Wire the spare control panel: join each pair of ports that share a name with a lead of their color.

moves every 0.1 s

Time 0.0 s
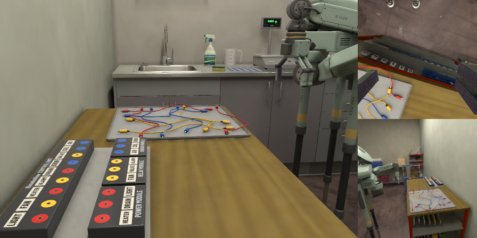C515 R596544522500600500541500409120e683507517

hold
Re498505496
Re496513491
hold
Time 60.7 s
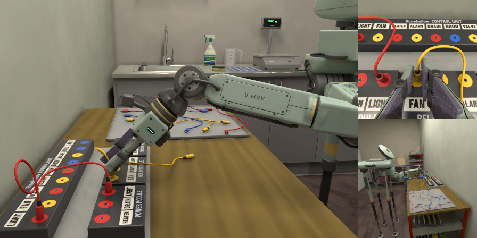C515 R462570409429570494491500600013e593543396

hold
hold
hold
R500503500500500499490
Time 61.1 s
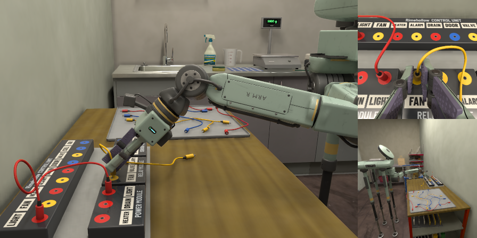C515 R463570409429570494491500600013e594543396

hold
hold
hold
hold
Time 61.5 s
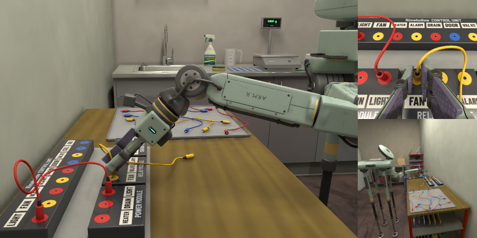C515 R463570409429570494491500600012e594543396

hold
R500505500
R500509500
R500515500
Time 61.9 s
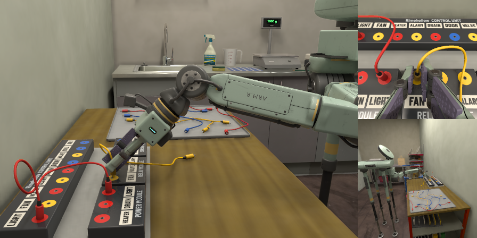C515 R463570409429570494491500600011e594544396

R500523499
R500527499
hold
R499528499
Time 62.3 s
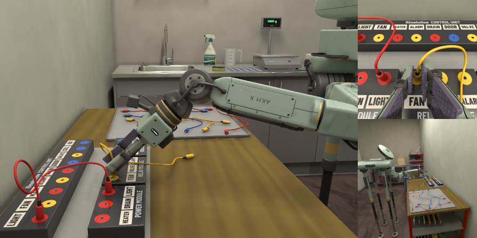C515 R463570410426567493491500600012e595545396

hold
hold
R500512499
R499500499
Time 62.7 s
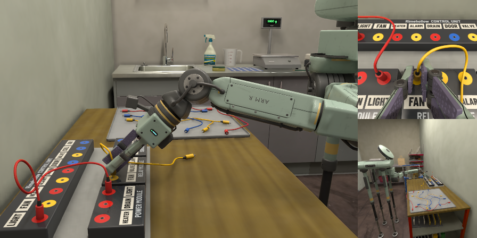C515 R463571410428569494491500600011e595545396

R499498499
R498497499
R498498500
R499501500
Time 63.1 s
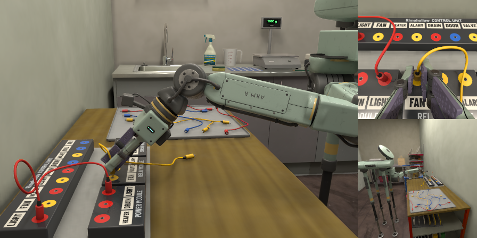C515 R462570409430571494491500600011e593543396

R500505500
R500507500
R500512500
R500519500
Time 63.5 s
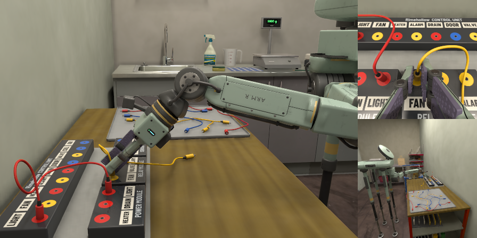C515 R462572409429570494491500600011e593544396

R500523500
R500525499
R500525499
hold
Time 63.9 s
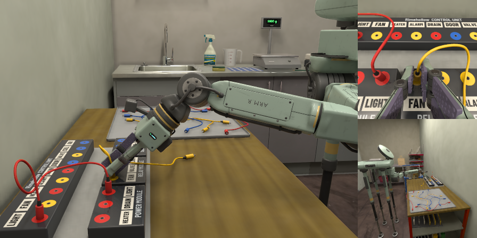C515 R462573409427568494491500600012e594546396

hold
R500512499
R500503500500499495511
R500501500
hold
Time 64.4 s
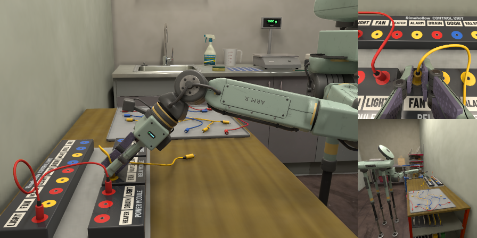C515 R462573409429570493490500600016e593545396

hold
R499500501
R500497500
R501493500
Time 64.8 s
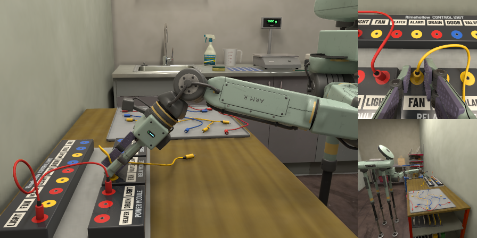C515 R462572409430571493491500600023e593544396

R502493500
hold
hold
R500501500500500500485
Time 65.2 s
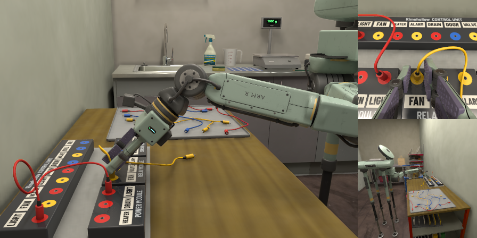C515 R463570409430571493490500600023e593543396

hold
hold
hold
hold
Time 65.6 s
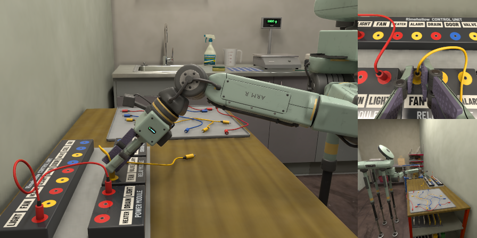C515 R463571409430571493491500600013e593543396

hold
hold
hold
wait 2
R500506500
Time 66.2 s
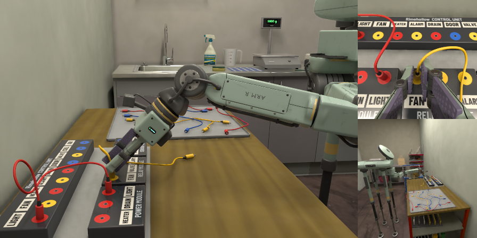C515 R463571409430571493491500600012e593543396

R500511500
R500518500500500500500
R499523500
R499524500
